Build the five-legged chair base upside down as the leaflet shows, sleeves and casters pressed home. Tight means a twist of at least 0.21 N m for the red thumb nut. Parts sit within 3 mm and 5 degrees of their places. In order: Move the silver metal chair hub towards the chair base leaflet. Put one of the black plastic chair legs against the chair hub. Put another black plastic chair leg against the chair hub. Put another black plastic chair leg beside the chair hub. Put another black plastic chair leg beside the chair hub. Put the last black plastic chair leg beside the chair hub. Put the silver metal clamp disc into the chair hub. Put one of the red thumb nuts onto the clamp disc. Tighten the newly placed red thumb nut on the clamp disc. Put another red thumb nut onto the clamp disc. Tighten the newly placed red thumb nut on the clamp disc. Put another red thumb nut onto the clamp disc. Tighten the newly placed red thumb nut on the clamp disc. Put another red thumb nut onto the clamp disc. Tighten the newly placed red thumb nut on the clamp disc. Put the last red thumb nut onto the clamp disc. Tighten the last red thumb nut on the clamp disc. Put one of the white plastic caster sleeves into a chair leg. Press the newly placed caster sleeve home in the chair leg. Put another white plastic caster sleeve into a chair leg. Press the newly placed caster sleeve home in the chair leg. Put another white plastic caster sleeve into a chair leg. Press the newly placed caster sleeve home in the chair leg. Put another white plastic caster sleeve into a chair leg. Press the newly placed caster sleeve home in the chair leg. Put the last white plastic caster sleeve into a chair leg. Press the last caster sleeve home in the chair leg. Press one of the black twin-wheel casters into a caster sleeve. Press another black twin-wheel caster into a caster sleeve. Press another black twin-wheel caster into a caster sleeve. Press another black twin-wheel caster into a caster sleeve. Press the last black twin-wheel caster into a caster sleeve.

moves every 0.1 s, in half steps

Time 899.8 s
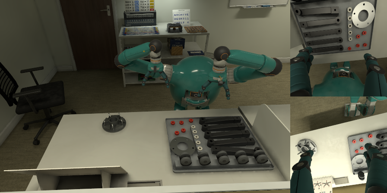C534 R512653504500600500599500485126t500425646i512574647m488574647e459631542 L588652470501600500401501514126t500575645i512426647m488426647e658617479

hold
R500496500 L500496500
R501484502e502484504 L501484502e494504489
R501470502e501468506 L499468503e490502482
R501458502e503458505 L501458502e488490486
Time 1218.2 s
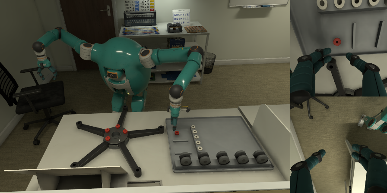C534 R318672568500600500600500505067t500457645i512541647m488542647e327612642 L538700464500600500493500400036t500527646i512474646m488474647e571615524

L535516506500472500500
L523520504500482500500
L510522501
L502514499
hold
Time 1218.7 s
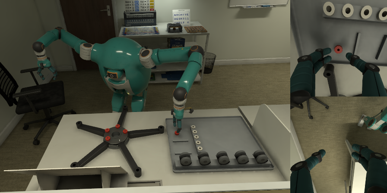C534 R318672568500600500600500505067t500457645i512541647m488542647e327612642 L542704464500600500504500400036t500527646i512474646m488474647e572615526

L498500501500500500500
hold
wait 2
L500518500
L500534500
L499538498
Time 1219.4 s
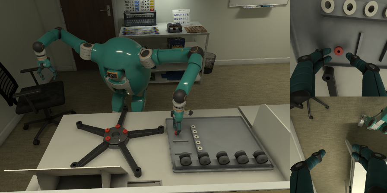C534 R318672568500600500600500505067t500457645i512541647m488542647e327612642 L542709465500600500504500400036t500527646i512474646m488474647e572616524

L502534499500498500500
L500526500
L500516500
L500508500
hold
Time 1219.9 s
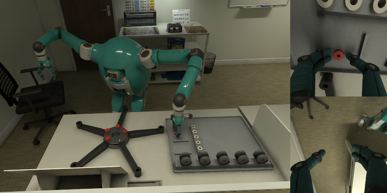C534 R318672568500600500600500505067t500457645i512541647m488542647e327612642 L542714465500600500505500400036t500527646i512474646m488474647e571618522

L500500500
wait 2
Lt500494500i500504501m500505500
hold
Lt500494500i500505500m500505500
Lt500494500i500506500m500506500
Lt500494500i500506500m500505500
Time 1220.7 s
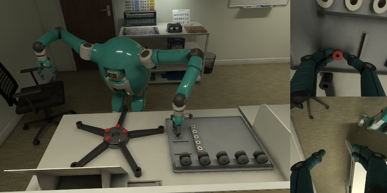C534 R318672568500600500600500505067t500457645i512541647m488542647e327612642 L542714465500600500505500400023t500520646i512479647m488480647e571618522

Lt500494500i500506500m500506500
Lt500496499i500503499m500503499
Lt500489495i500508497m500508497
Lt500482491i500514494m500513494
Lt500480491i500516494m500515494
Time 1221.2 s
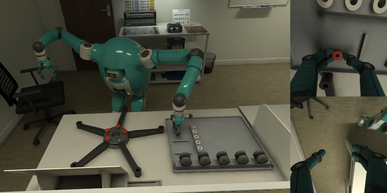C534 R318672568500600500600500505067t500457645i512541647m488542647e327612642 L542714465500600500505500400018t500517645i512481647m488483646e571618522

Li500517494
Lt500484494i500515495m500513496
Lt500487495i500512496m500510497
hold
hold
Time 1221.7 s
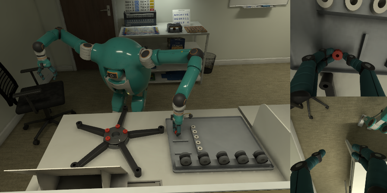C534 R318672568500600500600500505067t500457645i512541647m488542647e327612642 L542714465500600500505500400018t500517645i512481647m488483647e571618522

L500476500
L496452500
L479448495500490500500
L456458490500478500500
L440474485501470502500
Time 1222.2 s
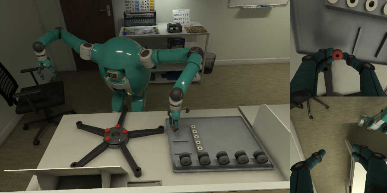C534 R318672568500600500600500505067t500457645i512541647m488542647e327612642 L535703463500600500516500401018t500517645i512481647m488483647e571616523

L431486483501466502500
L430492484500464500500
L428492485500464500500e475510459
L427492483500464500500e468506454
L427490483500464500500
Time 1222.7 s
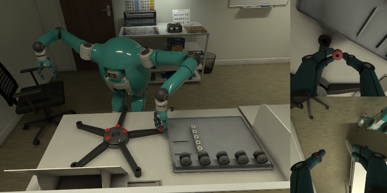C534 R318672568500600500600500505067t500457645i512541647m488542647e327612642 L516701458500600500548500412018t500517645i512481647m488483647e565619512

L430492484500464500500
L430492484500464500500
L429492482501464502500
L427492483499462503500
L427492483498464501500
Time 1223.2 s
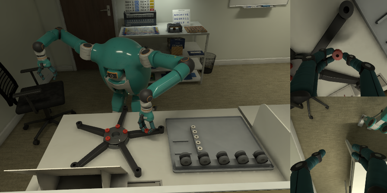C534 R318672568500600500600500505067t500457645i512541647m488542647e327612642 L496699454500600500575500434018t500517645i512481647m488483647e554622500

L430492484500464500500
L430490484500464500500
L428490485500464500500
L430492484500464500500
L429492482498464501500e443498470
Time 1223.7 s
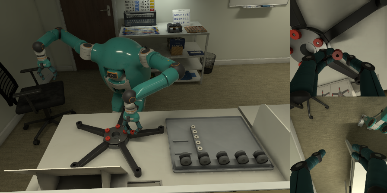C534 R318672568500600500600500505067t500457645i512541647m488542647e327612642 L476696449500600500593500463018t500517645i512481647m488483647e540625489

L429492482498464501500
L430492484498466501500
L438498486500468500500
L450502488500474500500
L469512494501486502500
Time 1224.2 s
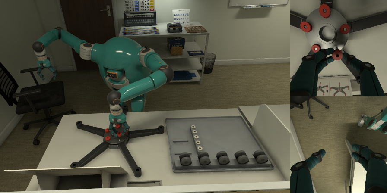C534 R318672568500600500600500505067t500457645i512541647m488542647e327612642 L459696445501600500600499491018t500517645i512481647m488483647e524625483

L490518499
L500514500498498501500
hold
L500500500500500500500
hold
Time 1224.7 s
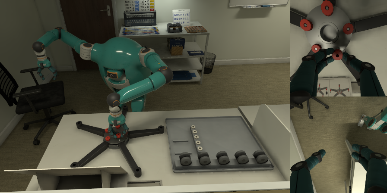C534 R318672568500600500600500505067t500457645i512541647m488542647e327612642 L459698445500600499600500492018t500517645i512481647m488483647e523627482

hold
L502512499502500504500
L504524498503500505500
L504524498
L502518499501500502500
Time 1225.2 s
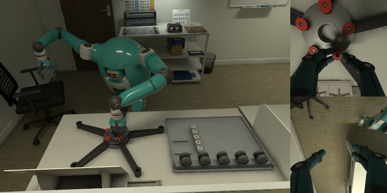C534 R318672568500600500600500505067t500457645i512541647m488542647e327612642 L459702445498600501600502492018t500517645i512481647m488483647e523629482

L500520500
L500522500
L500514500
Li500513495m500511496
Lt500484494i500515495m500512496
Lt500482492i500516494m500514495
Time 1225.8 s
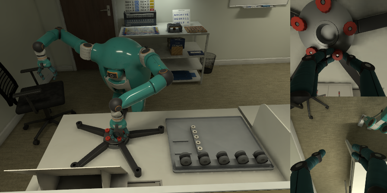C534 R318672568500600500600500505067t500457645i512541647m488542647e327612642 L459705445497600501600503492018t500517645i512481646m488483646e523630482

L500506500500508500500t500478490i500519493m500517494
L499506498500544500500t500475487i500522491m500520492
L499506498500582500500t500474487
L498508496499602498500i500523490
L496508497499604498500
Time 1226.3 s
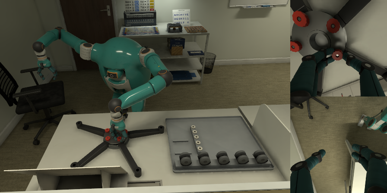C534 R318672568500600500600500505067t500457645i512541647m488542647e327612642 L459705444498600502577503436017t500516645i512481646m488484646e522632482

L497508499501604497500e486500496
L497508499501606497500
L496508500499604498500
L496508500500604500500
L496508502500606500500
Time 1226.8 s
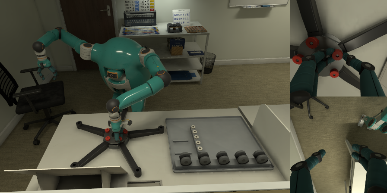C534 R318672568500600500600500505067t500457645i512541647m488542647e327612642 L458705445501600503490503401017t500516645i512481646m488484646e520632481

L496508502499606498500
L496508502499604498500
L496508502500604500500
L497508504500606500500e500498500
L497508504499606498500
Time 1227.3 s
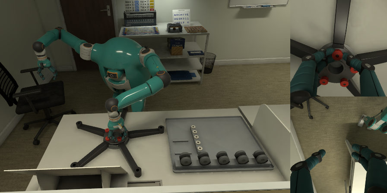C534 R318672568500600500600500505067t500457645i512541647m488542647e327612642 L458705445503600501416503445017t500516645i512481646m488484646e520632481

L499508503499604498500
L499508503500604500500
L499508503500606500500
L499508503500606500500
L499508503500606500500
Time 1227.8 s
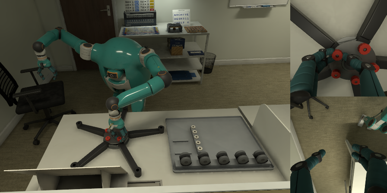C534 R318672568500600500600500505067t500457645i512541647m488542647e327612642 L458705446502600497412503548017t500516645i512481646m488484646e521633482

L501508502500604500500e508498502
L501508502500606500500e508496502
L501508502500606500500
L501508502500606500500
L500508500502606499500
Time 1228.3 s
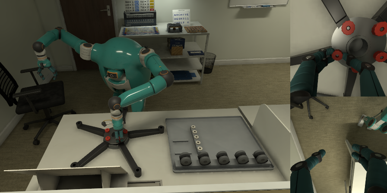C534 R318672568500600500600500505067t500457645i512541647m488542647e327612642 L459705446499600497491503600017t500516645i512481646m488484646e524632482

L500508500502606499500
L500508500500606500500
L500508500500606500500
L500508500499598498500e500500500
L500508500500562500500
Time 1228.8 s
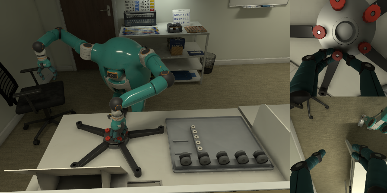C534 R318672568500600500600500505067t500457645i512541647m488542647e327612642 L459705446497600498574503567017t500516645i512481646m488484646e525633483

hold
L499508503502504499500
hold
Lt500481491i500518493m500515494
L498504501502500499500t500493497i500506498m500505498
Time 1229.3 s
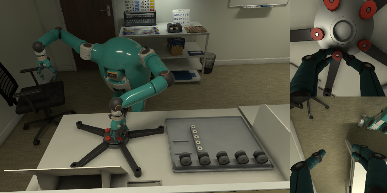C534 R318672568500600500600500505067t500457645i512541647m488542647e327612642 L459705446497600499577503564017t500517645i512481646m488484646e525633483

L497502499503498496500t500501500i500499500m500499500
L496498500t500502500i500498500m500498500
L496496497503490496500t500502500i500497500m500497500
L497496499501454497500t500503500i500496500m500496500
L497498499500414500500t500505500i500496500m500494500
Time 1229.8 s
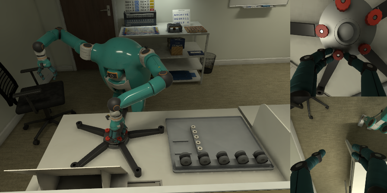C534 R318672568500600500600500505067t500457645i512541647m488542647e327612642 L459705445500600500558500581026t500522645i512477646m488480646e523633482

L498500501501396502500t500505500i500498500m500496500
L498500501501392502500t500503500
L500500500500392500500t500501500e497492499
L500500500500392500500
L500500500501392502500
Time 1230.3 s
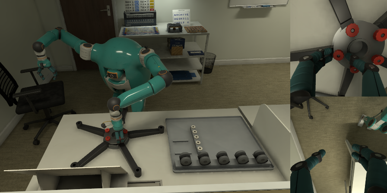C534 R318672568500600500600500505067t500457645i512541647m488542647e327612642 L459705445500600500461500592032t500525645i512476646m488476646e522632482

L499500498501392502500
L499500498500392500500
L498500501500394500500
L500500500501392502500e497492499
L501502497501392502500
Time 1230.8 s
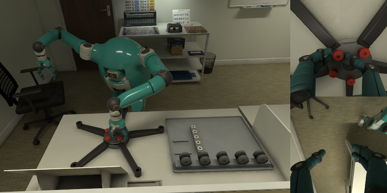C534 R318672568500600500600500505067t500457645i512541647m488542647e327612642 L458705445500600500401500515032t500525645i512476646m488476646e522632482

L499500498500392500500
L500500500500392500500
L500500500501392502500
L500500500501392502500
L501500497501392502500e497492499
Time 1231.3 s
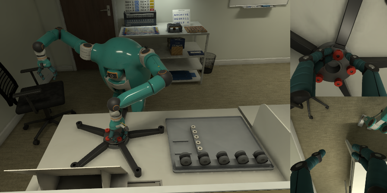C534 R318672568500600500600500505067t500457645i512541647m488542647e327612642 L458705445500600500436500423032t500525645i512476646m488476646e522631482

L501500497500392500500
L502500499500392500500
L501500502501392502500
L502500499501392502500
L502500499500392500500
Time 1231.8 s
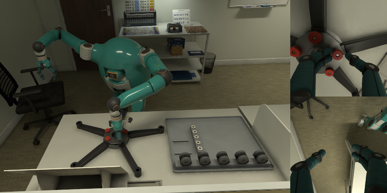C534 R318672568500600500600500505067t500457645i512541647m488542647e327612642 L459705445500600500533500405032t500525645i512476646m488476646e522630482

L501500502502392499500e498492501
L501500502501392502500
L500500500501392502500
L501502502501392502500
L500500500500392500500
